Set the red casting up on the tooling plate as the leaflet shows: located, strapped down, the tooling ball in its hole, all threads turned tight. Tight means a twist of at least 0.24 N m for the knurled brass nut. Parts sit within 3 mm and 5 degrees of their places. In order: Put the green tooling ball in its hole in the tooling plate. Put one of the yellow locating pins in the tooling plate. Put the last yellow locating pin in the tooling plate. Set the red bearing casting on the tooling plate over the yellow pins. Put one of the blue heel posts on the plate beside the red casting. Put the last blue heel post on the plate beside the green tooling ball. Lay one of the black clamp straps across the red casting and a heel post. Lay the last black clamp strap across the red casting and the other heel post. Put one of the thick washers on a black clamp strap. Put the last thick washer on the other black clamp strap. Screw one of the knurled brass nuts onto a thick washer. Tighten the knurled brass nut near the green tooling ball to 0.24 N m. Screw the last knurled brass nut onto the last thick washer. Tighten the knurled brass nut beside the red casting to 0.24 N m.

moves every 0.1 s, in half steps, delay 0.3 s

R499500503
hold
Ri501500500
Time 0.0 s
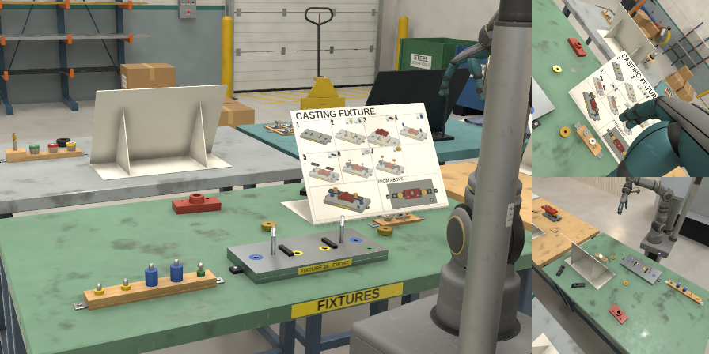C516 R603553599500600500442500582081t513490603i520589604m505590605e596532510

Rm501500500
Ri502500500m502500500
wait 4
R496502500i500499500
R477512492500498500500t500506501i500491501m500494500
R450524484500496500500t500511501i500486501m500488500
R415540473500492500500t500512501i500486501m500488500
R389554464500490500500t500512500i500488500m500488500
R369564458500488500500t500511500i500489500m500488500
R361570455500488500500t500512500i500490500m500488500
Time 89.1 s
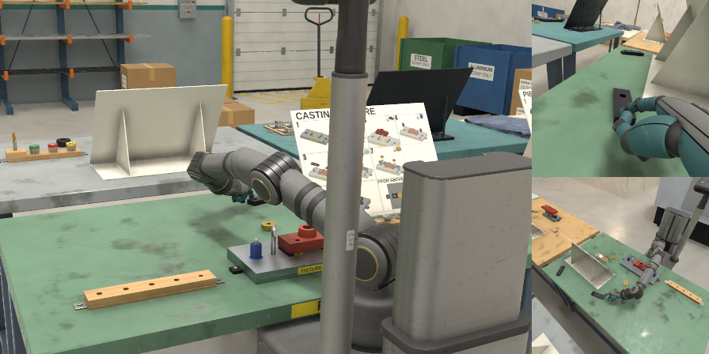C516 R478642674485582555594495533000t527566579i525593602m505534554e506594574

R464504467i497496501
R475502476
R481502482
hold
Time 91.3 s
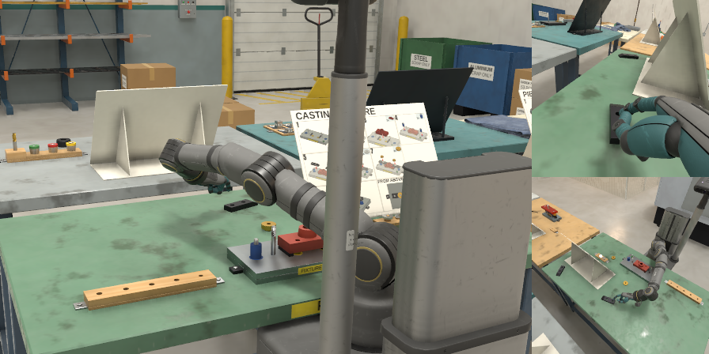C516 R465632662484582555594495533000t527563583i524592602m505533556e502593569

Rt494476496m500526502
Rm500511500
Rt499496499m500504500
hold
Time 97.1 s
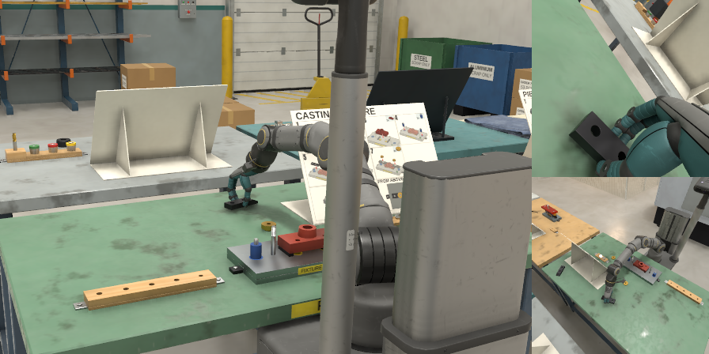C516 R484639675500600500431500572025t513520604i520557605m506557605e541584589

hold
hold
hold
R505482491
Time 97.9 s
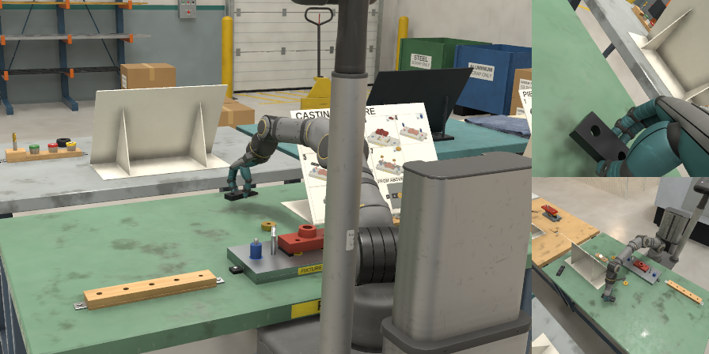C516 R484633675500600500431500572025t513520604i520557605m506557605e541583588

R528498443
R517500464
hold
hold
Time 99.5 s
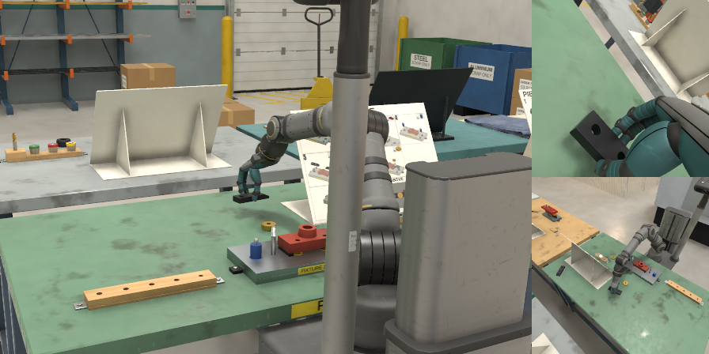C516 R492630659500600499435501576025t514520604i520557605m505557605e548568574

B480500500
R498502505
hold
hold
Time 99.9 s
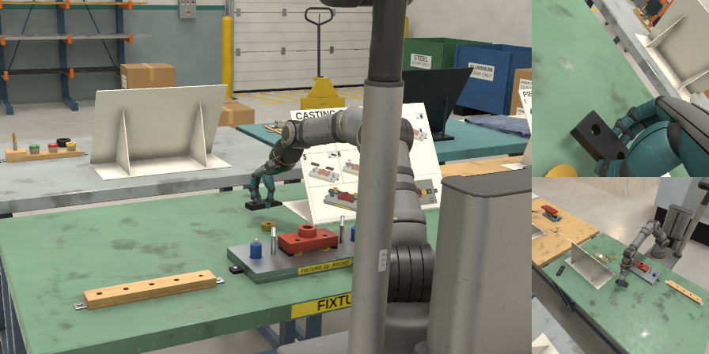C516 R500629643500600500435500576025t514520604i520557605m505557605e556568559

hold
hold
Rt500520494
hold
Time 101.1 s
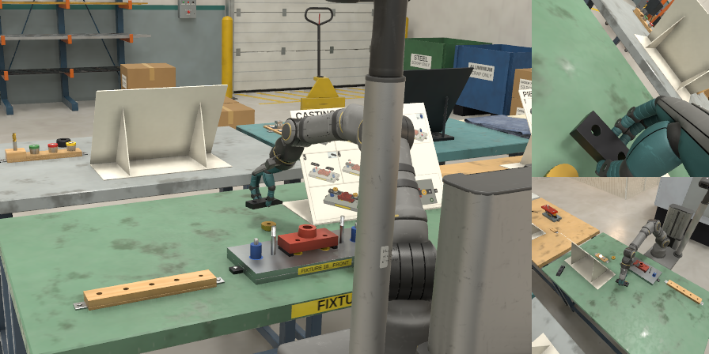C516 R500627643500600500435500576025t513520604i520557605m505557605e557567558

R500440500e500444500
R500444500e500444500
R502454499e501446502
Re501462502
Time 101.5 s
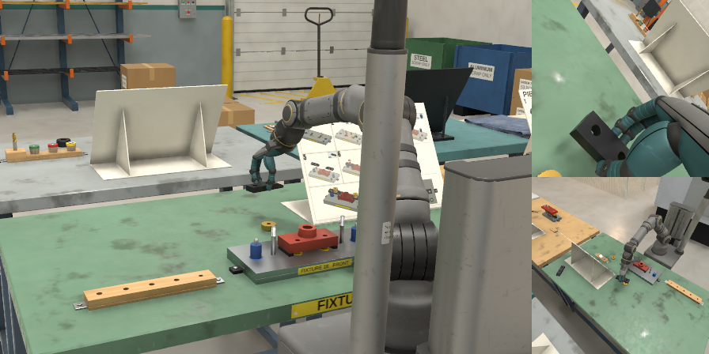C516 R500617643500600500435500576025t513520604i520557605m505557605e557558557

hold
hold
R501496502
hold
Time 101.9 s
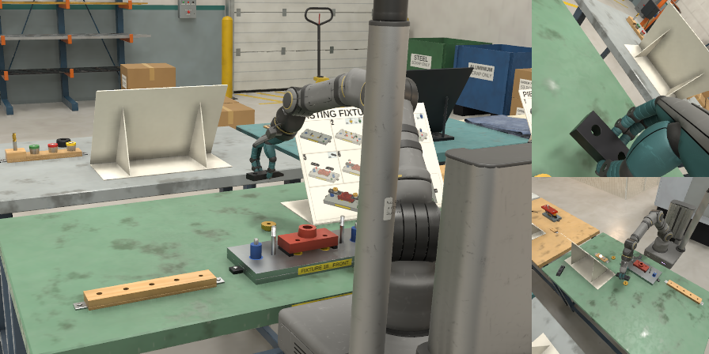C516 R500610643500600500435500576025t513520604i520557605m505557605e557549557

hold
R500496500
B497500500
B490500500
B484500500
B487500500
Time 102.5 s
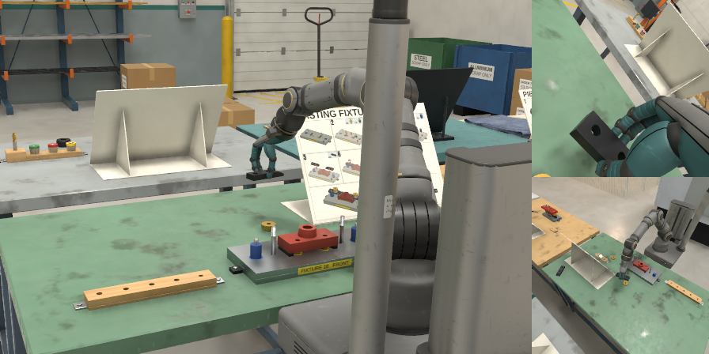C516 R500610643500600500435500576025t513520604i520557605m505557605e557548558

hold
hold
hold
hold
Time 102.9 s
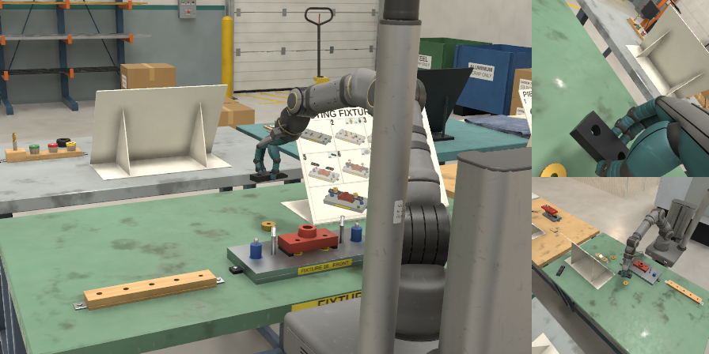C516 R502609638500600500435500576025t513520604i520557605m505557605e559548553

R498494496
R484484483500502500500
R463476464500504500500
R437474429500508500500
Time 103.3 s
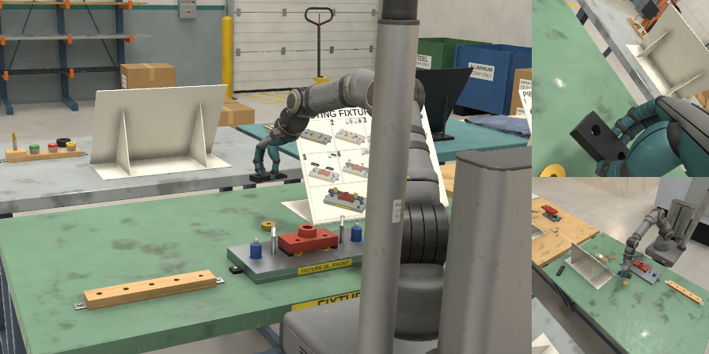C516 R502610638500600500435500576025t513520604i520557605m505557605e559548553

R420484397499512498500
R423492374501514497500
R438498363501514497500
R467504362502514499500
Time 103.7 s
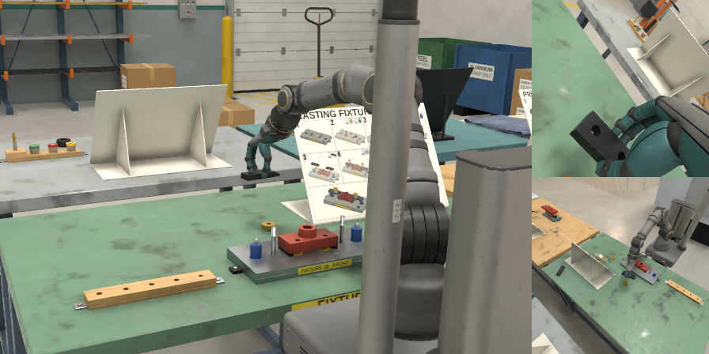C516 R495607632500600500438500578025t513520604i520557605m505557605e556546550

R496506363500516500500
R528510362499516498500
R556514366497516499500
R582522372499514498500
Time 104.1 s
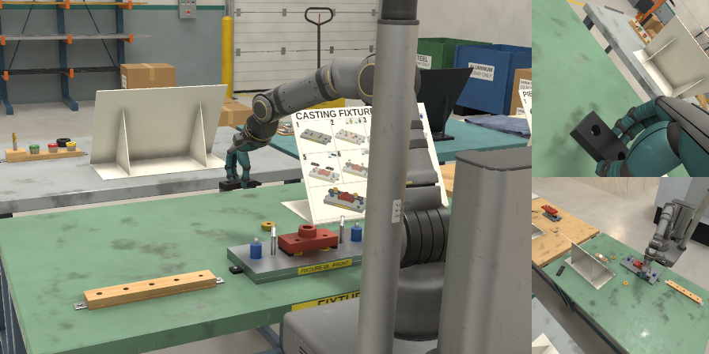C516 R486607610501600501444500583025t513520604i520557605m505557605e552538535

R594530384499514498500
R580540416
R551544450497506499500
R524536481
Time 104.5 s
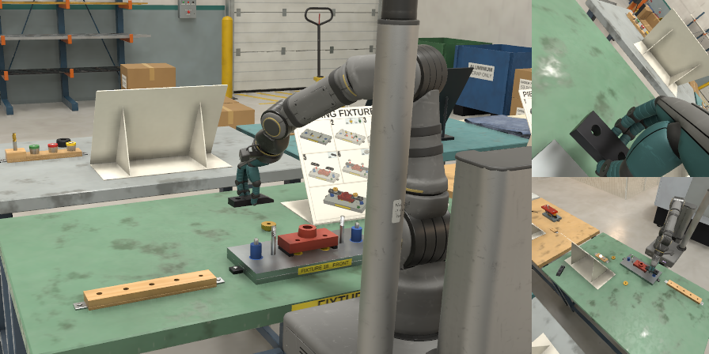C516 R494610588501600501451500587025t513520604i520557605m505557605e558533516

hold
hold
hold
hold
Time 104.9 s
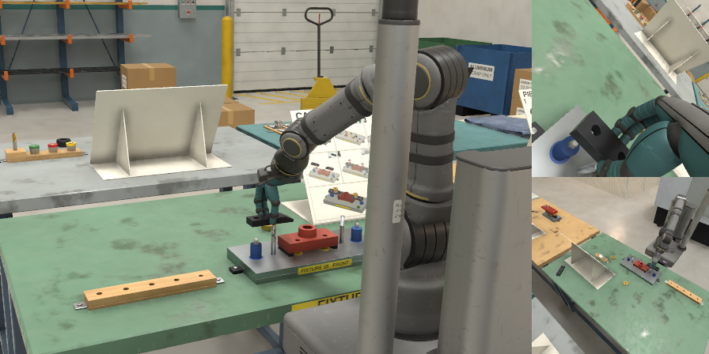C516 R503617579501600500455500589025t513520604i520557605m505557605e563533505

Rt502520494i499491498m499490495
hold
hold
hold
hold
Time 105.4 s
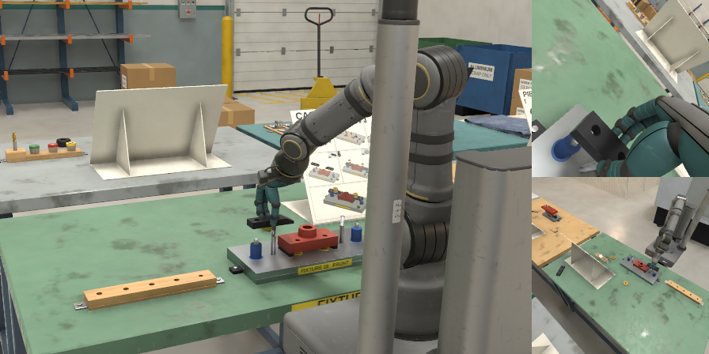C516 R503617579502600500455501589025t514520604i520557605m505557605e562532506

R500502504498498501500
R501504506497496503500
R500506504
R502508504
R501510502
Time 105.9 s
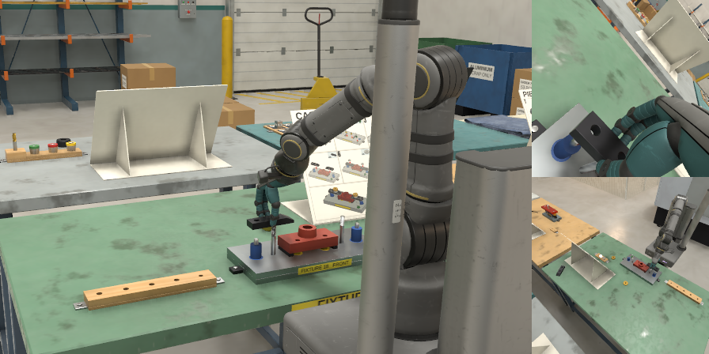C516 R503617579502600500454501589025t514520604i520557605m505557605e562532506

R501512502
R500510500
hold
hold
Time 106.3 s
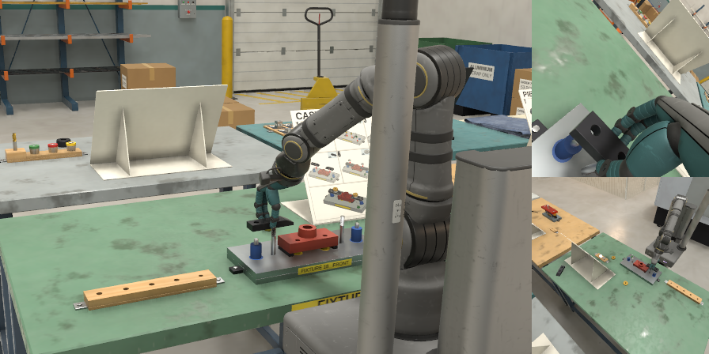C516 R503619579500600499453501588025t514520604i520557605m505557605e562532507

R501498502
hold
hold
R501504502499500503500
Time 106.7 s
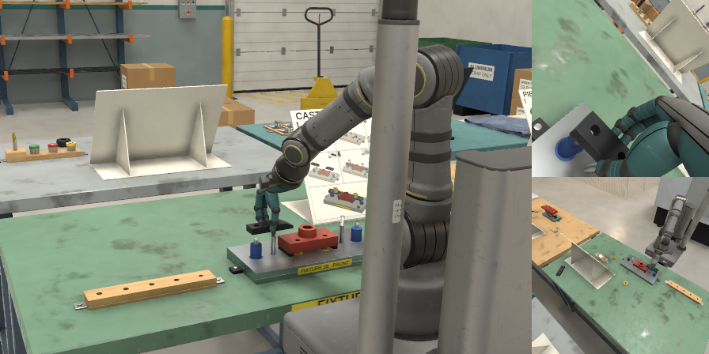C516 R503620579500600499453501588025t514520604i520557605m505557605e562532508

R503510503
R503518501497498503500
R501520502
R500520500
R501518502
R501512502
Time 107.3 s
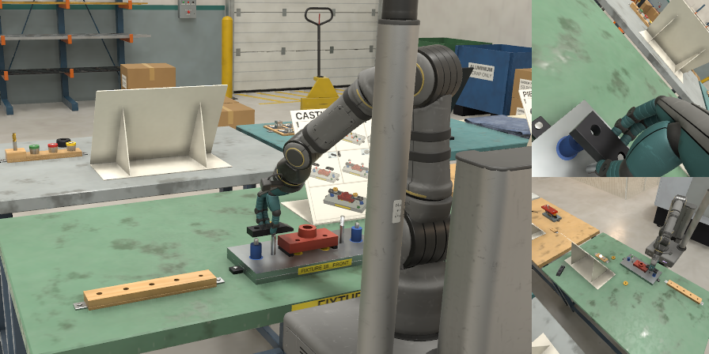C516 R503622579499600498453501588025t514520604i520557605m505557605e561532509

Rt500520494i499490497m500491496
hold
hold
R500506500t500515496i499493498m500493498
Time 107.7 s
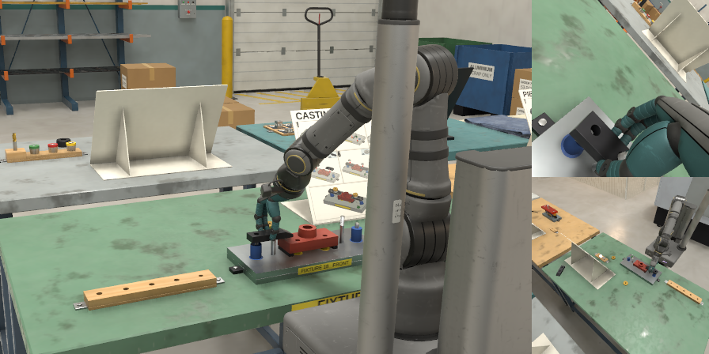C516 R503625579499600498452502588025t514520604i520557605m505557605e560532511

R500510500t500505499i500498499m500497499
Rt500499500i500501500m500501500
R501504502t500499500i500501500
Rt500498500i500502500m500502500
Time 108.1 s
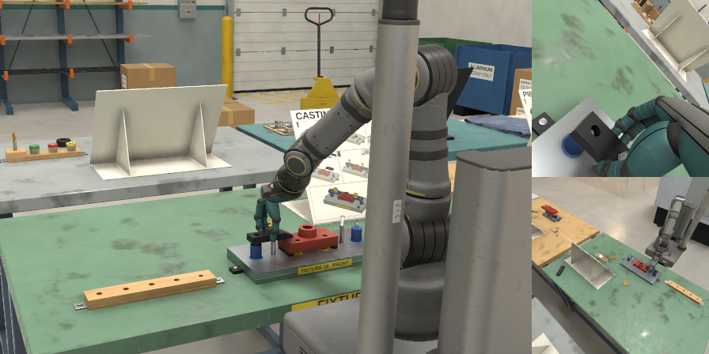C516 R503626579499600498452502588025t513520604i520557605m505557605e560532511

Rt500498500i500502500m500502500
Rt500495500i500506500m500506500
Rt500495500i500507500m500506500
Rm500505500
Rm500503500
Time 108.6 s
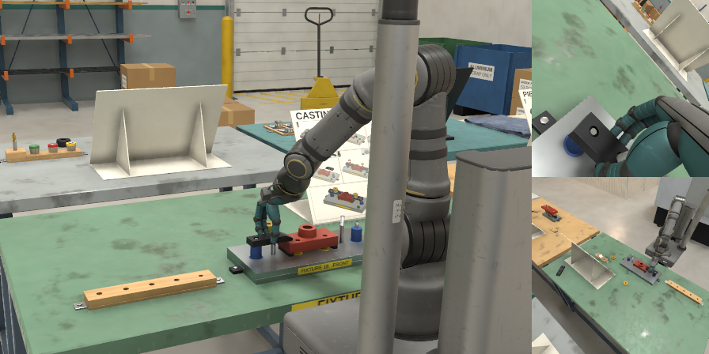C516 R503627579499600498452501588030t513517604i520560605m505560605e560532512

R501486502
R501458502
R494430516507492495500
R481410536516474487500
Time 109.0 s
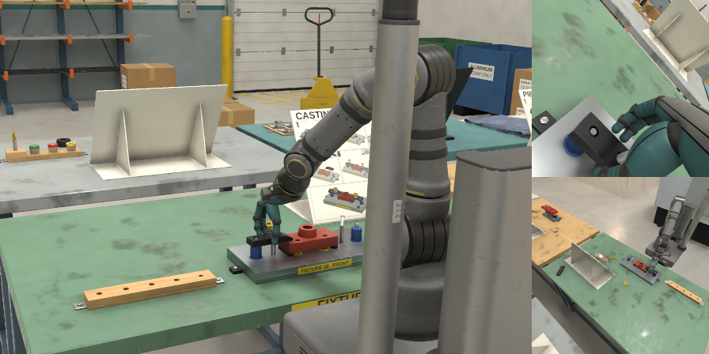C516 R503627579499600498452501588041t513512604i520566605m505566605e560532512

R470416567530450479500
R464440595547428472500
R472468599550426474500
R486488580542440482500
